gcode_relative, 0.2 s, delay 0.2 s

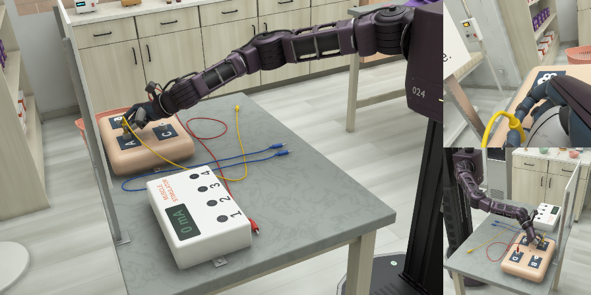R 685 -476 90, 82 1 -57, -1 -100 -4, 1, tips 15 29 90, 17 48 92, 6 38 52, -8 36 46, -19 36 42. Base. Camera 879 560 582, -36 -79 -49, -88 46 -9

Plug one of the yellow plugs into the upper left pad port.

G91 G1 X0.0 Y0.0 Z0.0 A0.0 B0.0 C0.0 S0.9
M100 (thumb) -1.3 -7.2 2.8
M100 (index) -1.0 8.7 5.0
